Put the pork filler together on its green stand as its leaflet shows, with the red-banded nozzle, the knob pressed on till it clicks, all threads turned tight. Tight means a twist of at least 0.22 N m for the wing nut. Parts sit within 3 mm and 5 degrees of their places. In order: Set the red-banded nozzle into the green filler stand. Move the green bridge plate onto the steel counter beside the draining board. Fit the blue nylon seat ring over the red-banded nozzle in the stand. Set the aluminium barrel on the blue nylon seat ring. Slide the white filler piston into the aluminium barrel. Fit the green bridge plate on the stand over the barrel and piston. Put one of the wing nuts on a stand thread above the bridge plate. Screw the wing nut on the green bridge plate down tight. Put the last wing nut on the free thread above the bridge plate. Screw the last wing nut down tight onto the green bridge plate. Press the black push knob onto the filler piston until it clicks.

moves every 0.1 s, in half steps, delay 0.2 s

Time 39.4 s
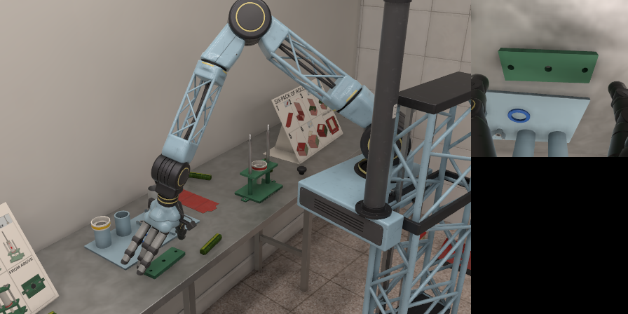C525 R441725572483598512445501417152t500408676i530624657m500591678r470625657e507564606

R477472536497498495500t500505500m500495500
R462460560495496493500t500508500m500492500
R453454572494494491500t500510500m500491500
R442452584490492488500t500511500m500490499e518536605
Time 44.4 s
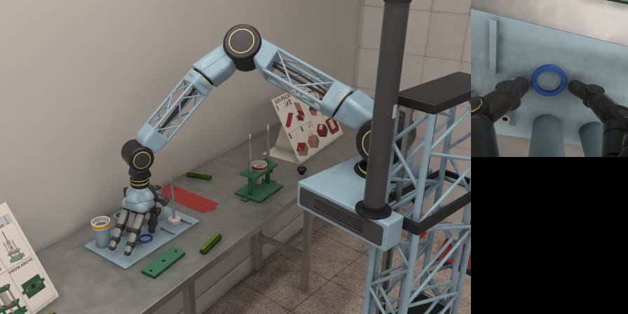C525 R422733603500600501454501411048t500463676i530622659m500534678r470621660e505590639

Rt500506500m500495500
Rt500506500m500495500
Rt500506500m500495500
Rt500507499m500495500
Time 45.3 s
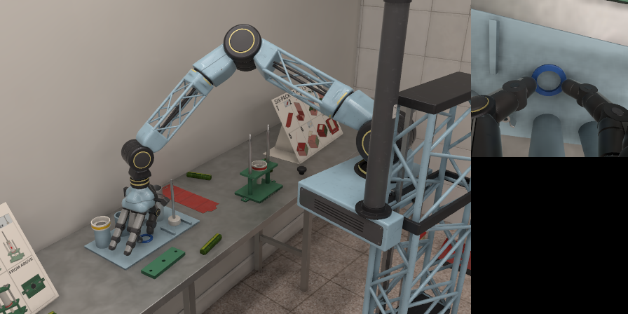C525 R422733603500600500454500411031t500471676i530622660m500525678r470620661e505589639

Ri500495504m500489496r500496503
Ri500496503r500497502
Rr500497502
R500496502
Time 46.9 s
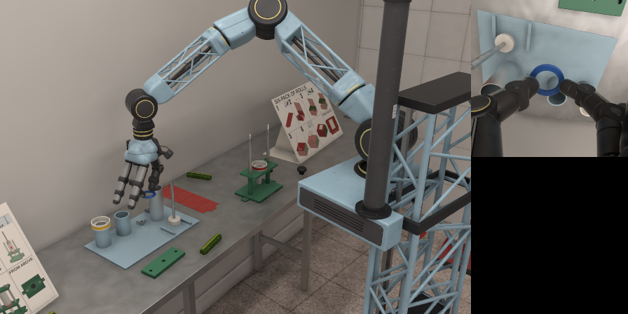C525 R428690608498600500450499414025t500474675i530608670m500523677r470606671e525563641

R575422562502528513500
R584442570501534515500
R589458575500540518500
R594468580500544518500
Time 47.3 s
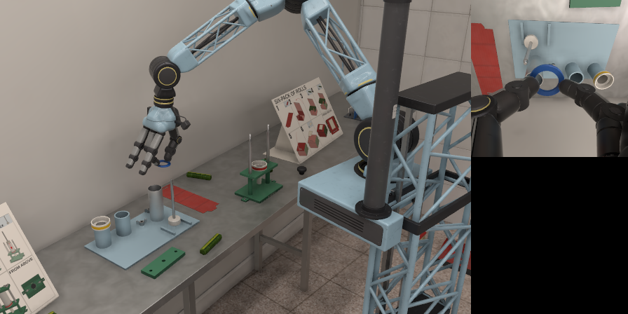C525 R441670619490599502437495423025t500474675i530608670m500523677r470606671e548544639

R598470581501548516500e607438442
R598468583498552512500
R597468585495552507500
R597468587492552498500
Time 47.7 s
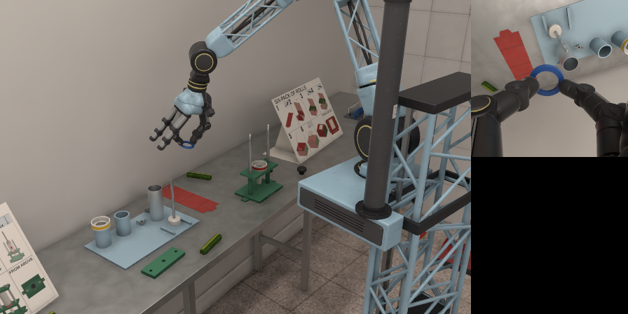C525 R458662634478597507419486443025t500474675i530608670m500522677r470606671e573529628

R597470587489552492500
R595468588486552487500
R595468588485550483500
R595470588483546482500e523500509
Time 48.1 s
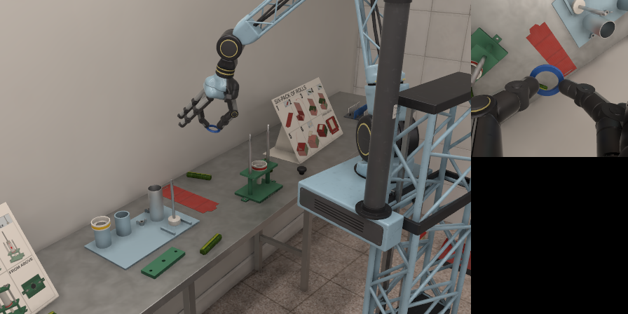C525 R482654654479597511403481483025t500474675i530608670m500522677r470606671e588521616

R596478590483542482500e522504525
R591498585485538483500
R578528570488530487500
R557566552494520491500
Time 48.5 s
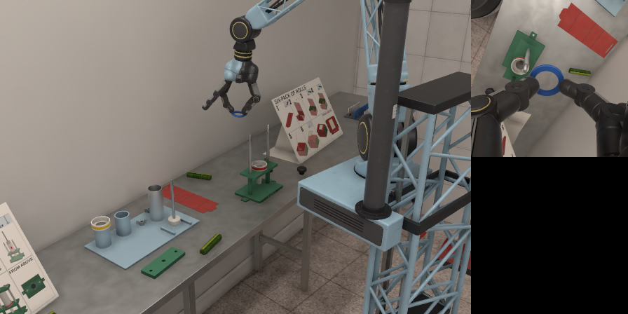C525 R503648672492600505402492519025t500474675i530608670m500522677r470606671e594520615

R540598536497512495500
R526622525498506498500
R517632516500504498500e479544587
R512630513e473546584
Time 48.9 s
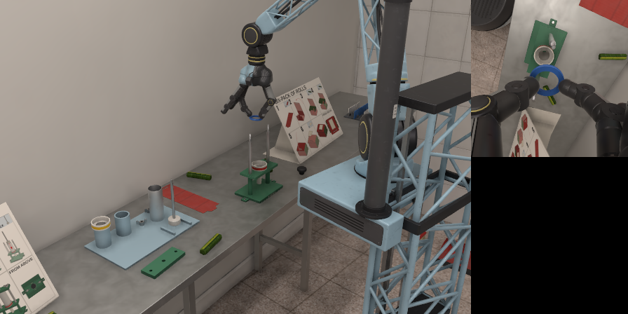C525 R517660683499600499407499536025t500474675i530608670m500522677r470606671e594524627

R507622505502502500500e467546575
R504604503e466542560
R500576500
R498546500
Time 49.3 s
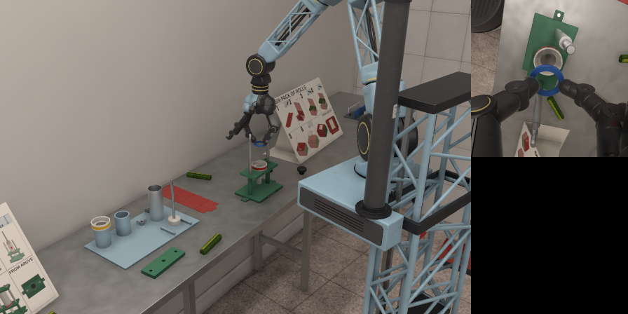C525 R520688686500600498408500539024t500474675i530608670m500522677r470606671e589534646

R498520498
hold
hold
hold
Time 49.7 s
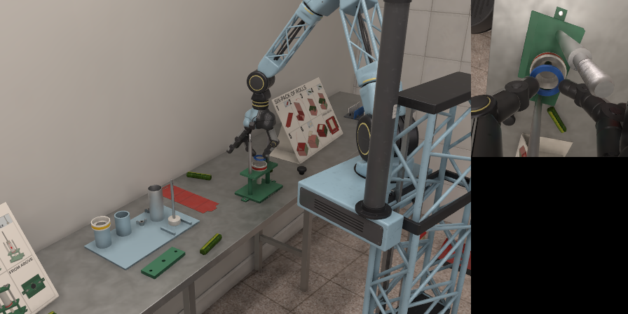C525 R520699686500600499408500539024t500474675i530608670m500522677r470606671e585539652

R500504500
R498508500
R496508497
R496508497
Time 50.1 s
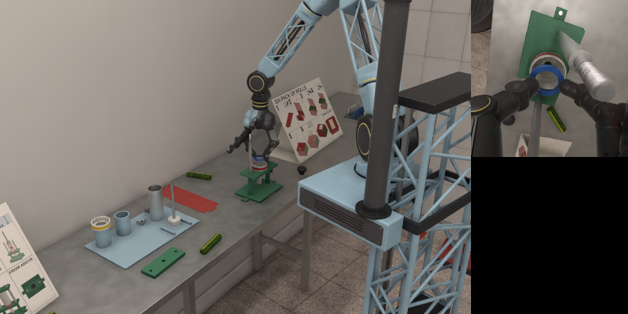C525 R520699686500600499408500539024t500474675i530608670m500522677r470606671e585539652

R498510498
R500510500
R500510500
R500510500
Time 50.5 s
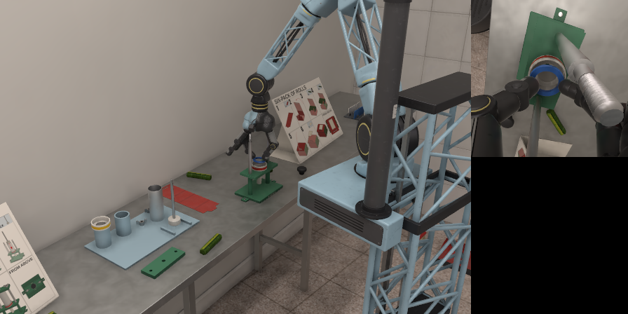C525 R520701686500600499408500539024t500474675i530608670m500522677r470606671e583540653

R500512500
R500512500
R500512500
R500510500
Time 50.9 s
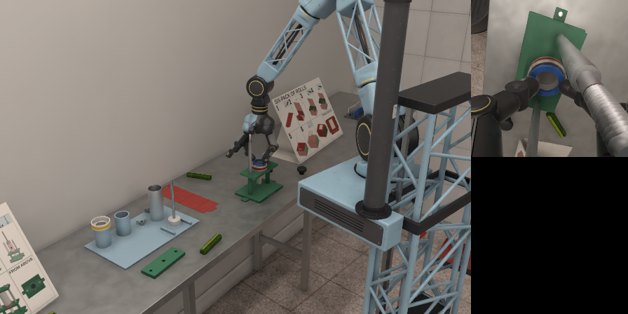C525 R520704686500600499408500539024t500474675i530608670m500522677r470606671e582541654

R500510500
R500500500
hold
hold
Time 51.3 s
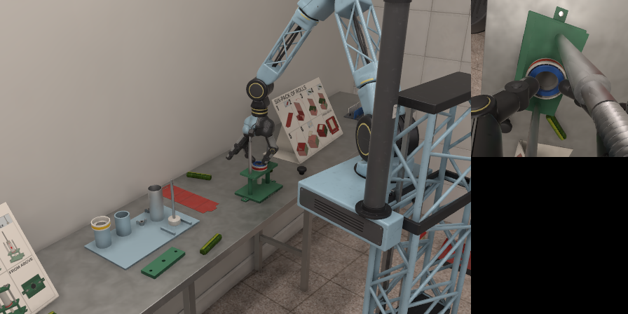C525 R520705686500600499408500539024t500474675i530608670m500522677r470606671e581542655

hold
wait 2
R500496500i500499500
R502494500t500503499i500502498m500494498r500505496
R502494500t500497500i500510493m500503500
